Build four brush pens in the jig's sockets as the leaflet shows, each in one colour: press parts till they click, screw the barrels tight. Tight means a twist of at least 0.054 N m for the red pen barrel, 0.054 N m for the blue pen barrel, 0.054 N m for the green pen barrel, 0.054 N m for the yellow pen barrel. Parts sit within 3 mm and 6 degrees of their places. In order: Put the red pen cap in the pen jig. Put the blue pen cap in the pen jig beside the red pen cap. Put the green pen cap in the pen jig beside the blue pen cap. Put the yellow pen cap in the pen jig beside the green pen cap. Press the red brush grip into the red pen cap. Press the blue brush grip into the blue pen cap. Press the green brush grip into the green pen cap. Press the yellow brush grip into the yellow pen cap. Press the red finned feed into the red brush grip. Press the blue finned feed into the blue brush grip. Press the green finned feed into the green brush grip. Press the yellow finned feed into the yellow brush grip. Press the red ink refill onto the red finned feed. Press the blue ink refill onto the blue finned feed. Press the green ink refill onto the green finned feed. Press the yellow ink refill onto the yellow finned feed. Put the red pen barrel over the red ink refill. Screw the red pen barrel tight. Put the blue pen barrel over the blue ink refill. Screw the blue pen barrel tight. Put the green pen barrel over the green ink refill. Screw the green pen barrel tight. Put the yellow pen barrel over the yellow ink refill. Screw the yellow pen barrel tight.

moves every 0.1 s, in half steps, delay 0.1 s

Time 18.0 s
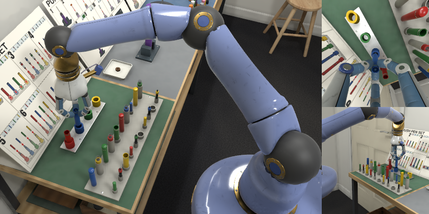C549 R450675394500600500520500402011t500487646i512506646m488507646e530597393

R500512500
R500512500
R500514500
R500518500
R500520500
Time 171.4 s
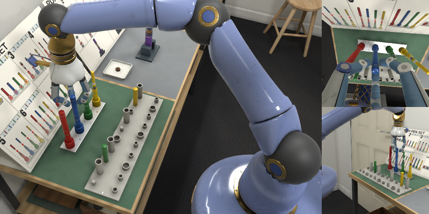C549 R450661393500600500567500574021t500482647i516509647m484510647e530589388

R500498500500414500500
R500498500500394500500
R500498500500384500500
R500500500500380500500
R501500498500380500500
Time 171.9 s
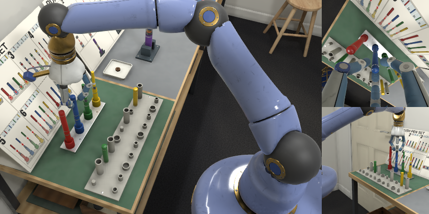C549 R450661393500600500497500600025t500480647i518510646m482510647e531593391

R501500498501380498500
R500498500501380498500
R500500500500380500500
R499500502500380500500
R500500500500380500500
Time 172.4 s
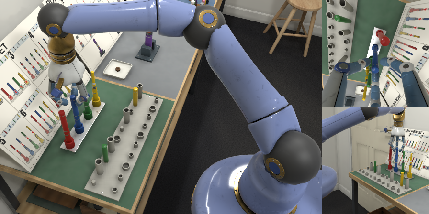C549 R450661393500600500410500544025t500480647i518510646m482510647e531598394

R498500499500380500500
R500500500501380498500
R500498500503380500500
R501500498502382501500
R502500501500380500500
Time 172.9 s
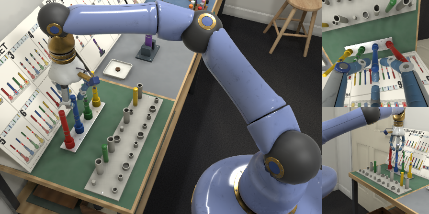C549 R450661393500600500413500450025t500480647i518510646m482510647e531602396

R500500500501380498500t500501500
R498500499501388498500t500505500i496498500m504497500
R500500500501402498500e501498498
R500498500500432500500t500505500i496498500m505497500
R500498500502468501500t500505500i496498500m505497500
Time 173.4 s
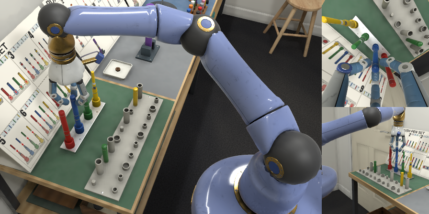C549 R450661394500600500507500400019t500483647i516509647m485509647e531605398

R500500500t500505500i496498500m505497500
Rt500500499i498499500m503499500
Rt500503498i496497498m505497497
R500500500500522500500t500507496i492495495m509495494
R502502501500556500500t500510495i489494493m511493493
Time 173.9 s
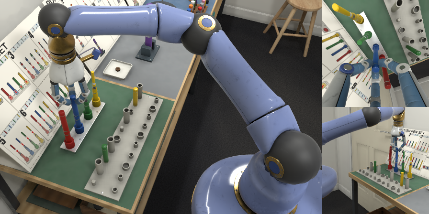C549 R450661393500600500521501402013t500486647i513507647m488507647e531604398

R502502501499588502500m510494494
R500500500497608500500t500509496
R500500500497616500500
R500500500500620500500
R503500500500620500500
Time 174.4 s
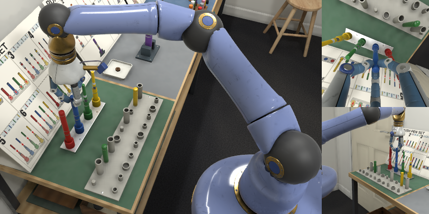C549 R450661394500600500447500415010t500487646i513507646m489506646e531601396

R502500501500620500500
R502502501499620502500
R501502498499620502500
R501500498497620500500
R500500500497620500500
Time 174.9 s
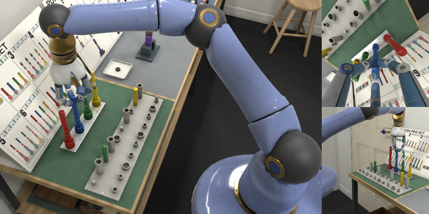C549 R450661394500600501400500508010t500487646i513507646m489507646e531596394

R500502500500620500500
R503502500500620500500
R501502498500620500500m510493494
R500502500499620502500
R500502500499614502500
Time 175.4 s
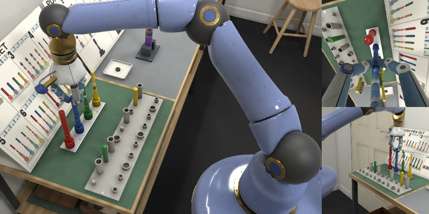C549 R450661393500600500460500592010t500487646i513507646m489507646e531591390

R500502500500606500500
R500502500500592500500e498496496
R500500500500576500500i487497495m508492495
R502502501500562500500
R500502500500550500500i486499495m507490495
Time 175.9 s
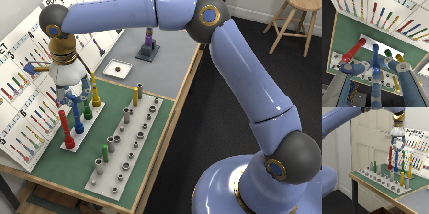C549 R450661393500600500546500589011t500487646i515505646m491508646e531589388

R500502500500532500500
R499502502500516500500
R500500500i486500494m506488494
hold
Rt501507497i487498494m506490495
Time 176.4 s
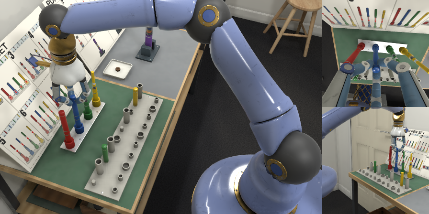C549 R450661393500600500567500574010t500487646i514505646m491508646e530588386

R502502501500496500500t500504499i493500498m503495498
R502502501500490500500t500500499i500500501m500501500
R500500500500484500500t500499499i501501500m499501500
R500502500500480500500t500499500i501501500m498501500
R500500500500466500500t500498500i501502499
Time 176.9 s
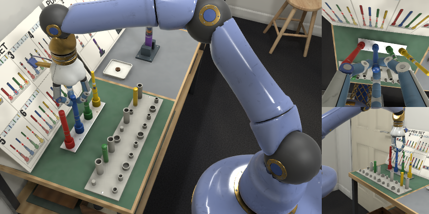C549 R450661393500600500562500578013t500486646i516505647m490509646e531588387

R500496500500448500500t500497500i503502500m497501500
R500486500500424500500t500493500i504504500m494502500
R500476500500402500500t500495500i502504500m494501500
R501464498500386500500m495501500
R504454495501382498500
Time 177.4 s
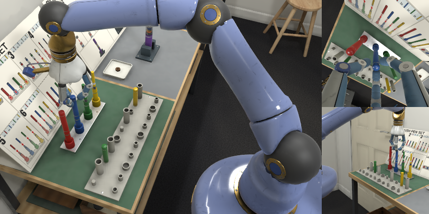C549 R450659393500600500511500599024t500479646i519509646m485511646e531590389

R517464480501380498500
R532486464500380500500
R542510454500382500500
R543524452500382500500
R540532453500380497500
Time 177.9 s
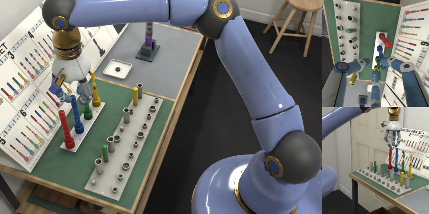C549 R455653388500600500425500566026t500479646i519510646m482511646e537589393

R541534456500380497500e522526531
R540538457500380497500e520532533
R538540459498382499500e517534530
R537544458498382499500e510538527
R536546459500382500500e508540526
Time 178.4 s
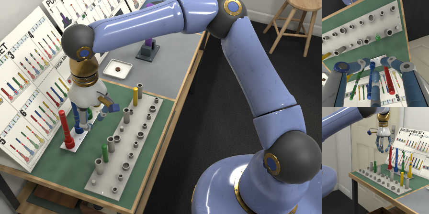C549 R465662376500600501406500465026t500479646i519510646m482511646e543595400

R531546468501380498500e505544524
R525546474501382498500e500526513
R515546484500394497500e500516507
R508540493498412499500e497502500
R501534498498442499500e497498498
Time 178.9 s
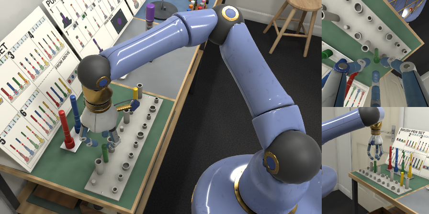C549 R473674368500600501485501401026t500479646i519510646m482511646e545602405

R501526498500474500500e497498498
R501516498
R500506500
hold
hold
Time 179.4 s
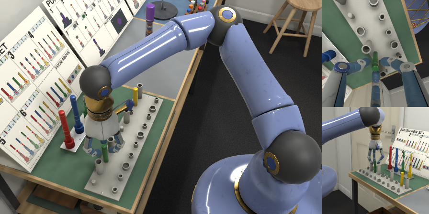C549 R473681367500600500520500402026t500479646i519510646m482511646e544603405

R500500500i500501500m499500500
R502502501t500504500i496498500m503497500
R502504501
Rt500504500i496498500
Rt500504500i496498500m504498500
Rt500504500i496498500
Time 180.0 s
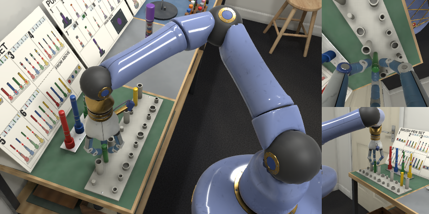C549 R473681368500600500520500402019t500483646i515509646m485509646e544603405

R500496500t500504500i496498500m504498500
R500478500t500505500i498499500m504498500
R498456503t500502499i496498498m503498498
R490432520t500505497i492495495m507495495
R480418540t500507495i488493493m511493493
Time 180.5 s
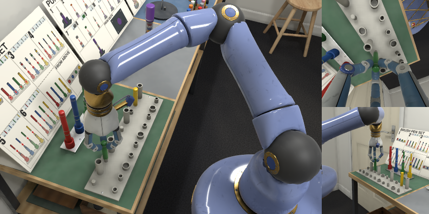C549 R473675368500600500520500402013t500486647i513507647m487508647e545601404

R471414558i490494494m510494494
R466418572m510495495
R463422580
R462426581
R461432583
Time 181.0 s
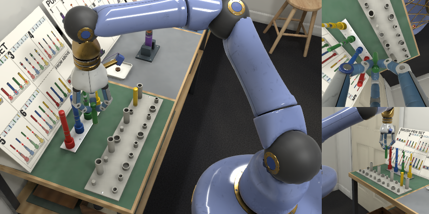C549 R465654385500600499520499402011t500487646i512506646m487507646e545595402

R459436584
R460446580
R466458572504500501500
R475482554
R485502534
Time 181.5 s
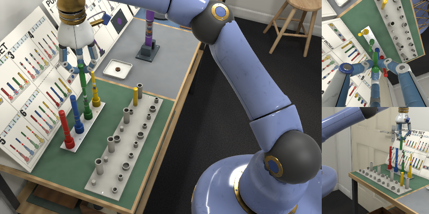C549 R456640403500600499520499402011t500487646i512506646m487507646e535595396

R492508517
hold
hold
hold
R501504498
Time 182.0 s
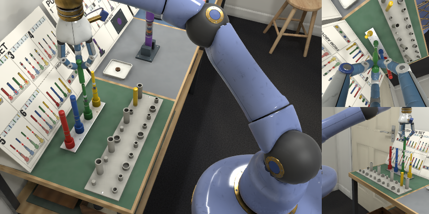C549 R454641408500600500520500402011t500487646i512506646m487507646e533597395

R502506497
R501510498
R500514500t500507497m511496495
R502526501
R502534501
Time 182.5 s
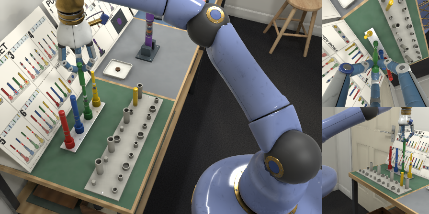C549 R455643407500600500520500402011t500487646i512506646m488507646e534597396

R502538501
R500540500
R500540500
R500538500
R500534500
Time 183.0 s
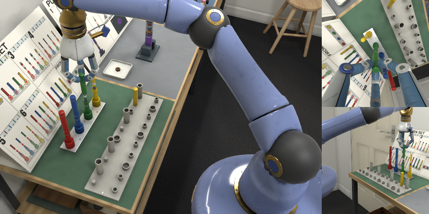C549 R455654408500600501520501402011t500487646i512506646m488507646e535601399

R500526500
R500516500
R500510500
R500508500
R500506500e499510504
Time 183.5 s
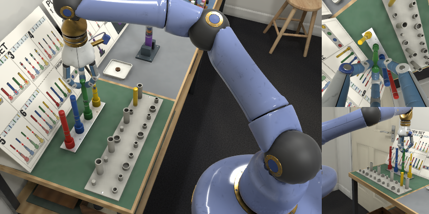C549 R455659408500600501520501402011t500487646i512506646m488507646e536603400

hold
hold
hold
R502502501500534500500
R502502501499572502500
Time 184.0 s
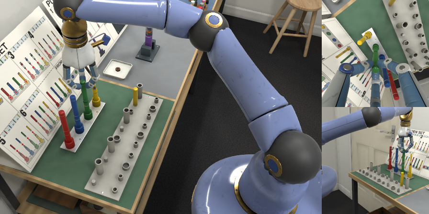C549 R455660408500600500518500402011t500487646i512506646m488507646e536604401

R501502498499600502500i490496495m510494495
R501502498498612499500
R501502498498618499500
R500502500499620502500
R503502500499620502500i489498495m509493495
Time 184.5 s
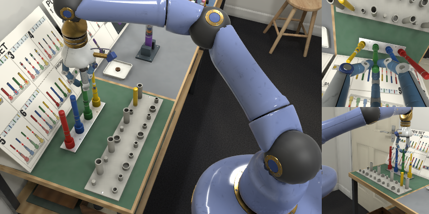C549 R455660408500600500439500420011t500487646i512506646m489508646e536601400

R501502498500620500500
R501502498498618499500
R500502500497620500500
R500502500499620502500
R500502500500620500500
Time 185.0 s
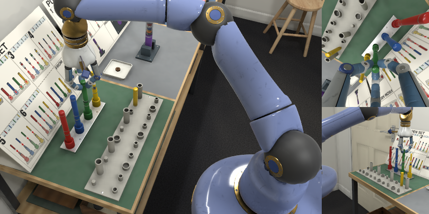C549 R455660408500600500404500527011t500487646i512507646m488507646e536597397

R500502500500620500500
R500502500499620502500
R501502498499620502500
R501502498500620500500
R500504500498620499500
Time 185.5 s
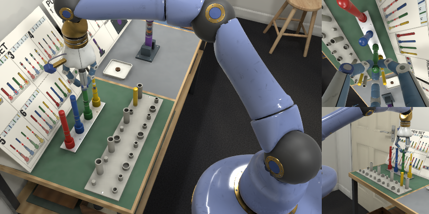C549 R455660407500600500468500595011t500487646i512507646m488507646e535592394

R500504500500616500500t500505498i491497496m507495496
R502502501500608500500t500502499i497499499m502498499e501494496
R500502500500582500500t500499500i501500500m499500500
R500502500500518500500t500499500i501501500m498501500
R500502500500452500500t500498500i501502500m498501500
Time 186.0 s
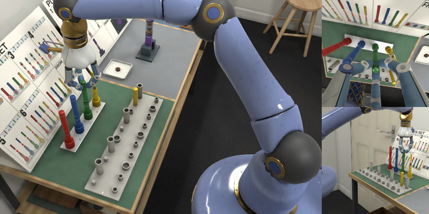C549 R455660408500600500561500579013t500486646i514507646m488508646e534590391

R502500501500408500500t500498500i501502500m497501500
R502500501500388500500t500496500i503502500m497502500
R500498500500380500500t500498500i502501500m498501500
R500498500500380500500t500497500i502501500m498501500
R499498502500380500500
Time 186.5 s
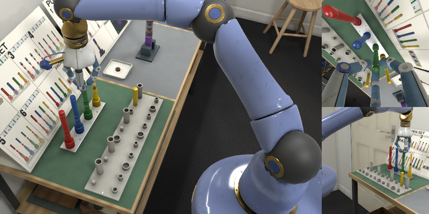C549 R455660407500600500477500597020t500482646i516509646m485510646e535593395

R500500500500380500500m498500500
R500500500501380498500t500499501m498500501
R500500500501382498500m499500501
R500500500500380500500
R500500500500380500500
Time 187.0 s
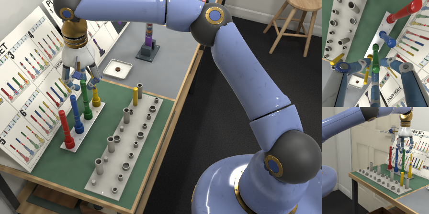C549 R455660408500600500403500526024t500480647i517510646m482510647e536598398

R500498500501382498500
R498500499501382498500
R498500499500380500500
R502500501500380500500
R500500500502380501500
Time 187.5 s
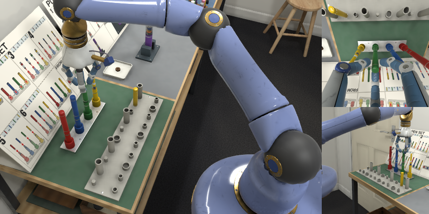C549 R455660408500600500431500427024t500480647i517510646m482510647e536602400

R500500500503382500500t500504500i498499501m503499500
R501500498501394498500t500506500i496498501m505497500
R501498498500412500500t500506500i496498500
R500498500500446500500t500506500i494497500m505497500
Rt500501499i495497499m505497499
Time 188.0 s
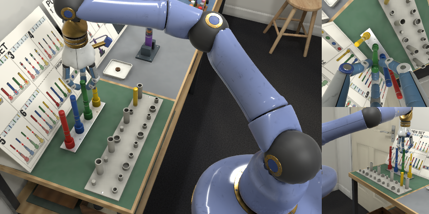C549 R455660408500600500516500401015t500485647i514508647m486508647e536605401

Ri495497499m501500499
R500500500500500500500t500505498i497498498m504498498
R500500500t500509497i494497496m508496496
Rt500510496i492496495m510494495
R500500500500506500500t500508497
R501500498500534500500
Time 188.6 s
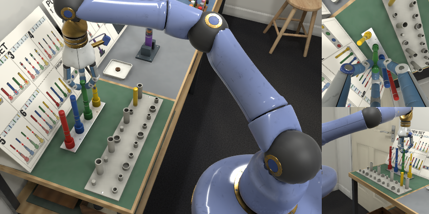C549 R455660408500600500520500402011t500487647i511506646m487508647e536605401

R500500497500568500500
R500500497500596500500t500508496m509493495
R498502499500612500500t500509495i491495495m511493494
R498502499499618502500t500510495i490494494m512492493
R498500499499620502500t500510495i489494494
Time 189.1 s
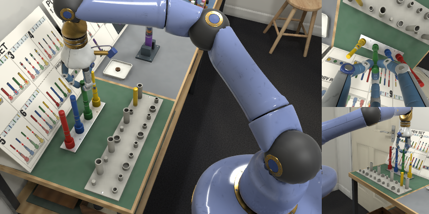C549 R455660407500600500458501409011t500487647i511506646m487508647e536603400

R498500499499620502500m512491493
R498502499500620500500
R498500499500620500500i489495495
R497500500499620502500
R499502502499620502500
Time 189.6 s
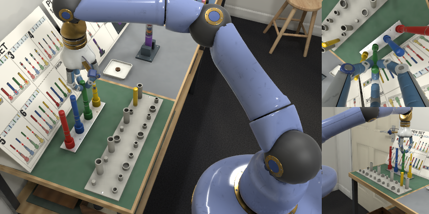C549 R454660407500600501400500506010t500487647i511506646m487507647e535599398

R499502502499620502500
R499502502499620502500
R499502502499620502500
R500502503500620500500
R500502503500620500500
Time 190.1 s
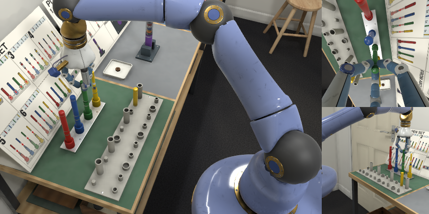C549 R454660407500600500458500591010t500487647i511506646m487507647e535595395

R502502501499620502500
R502502501499618502500t500508497i492496496m509493495
R500502503500606500500t500503499i497499499m503498499
R500502503500582500500t500499500i501500500m499500500e498498496
R500502500500518500500t500499500i501501500m499501500
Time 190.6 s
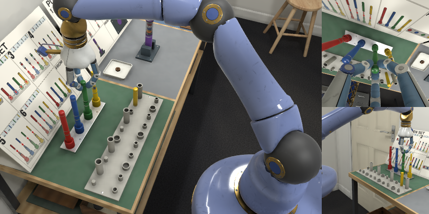C549 R454660408500600500554500584012t500486647i511506647m487508647e534591392

R501502498500452500500t500498500i502501500m499501500e505516516
R501500498500406500500t500498500i502502500m498501500
R502498501500388500500t500494500i505503500m495503500
R501498498500382500500i505503500m497502500
R500500497500380500500
